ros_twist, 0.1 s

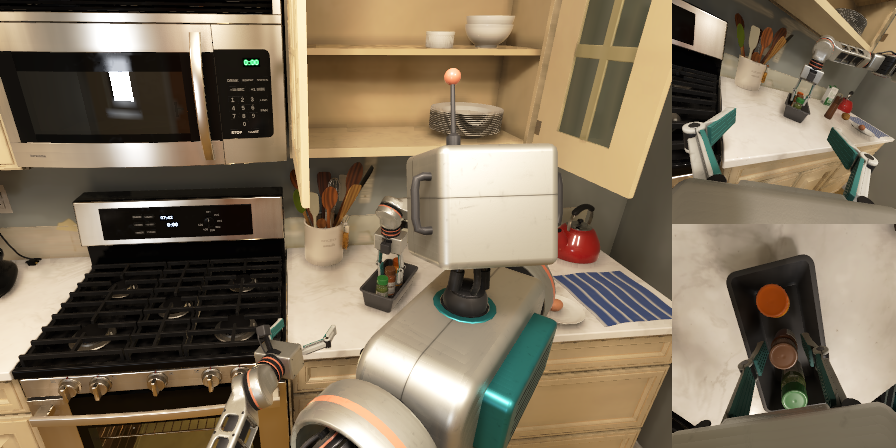R 488 -526 80, 2 -14 -99, -99 -16 0, 58. L 466 -73 151, 27 -96 -7, -95 -28 16, 144. Camera -154 586 875, 56 -71 -43, -78 -63 1

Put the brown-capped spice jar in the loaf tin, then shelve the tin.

right_twist: {linear: {x: -0.002, y: -0.010, z: 0.119}, angular: {x: 0.00, y: 0.00, z: 0.00}}
right_gripper: {position: 0.058}
left_twist: {linear: {x: -0.034, y: -0.130, z: -0.087}, angular: {x: 0.34, y: -0.46, z: -0.22}}
left_gripper: {position: 0.144}
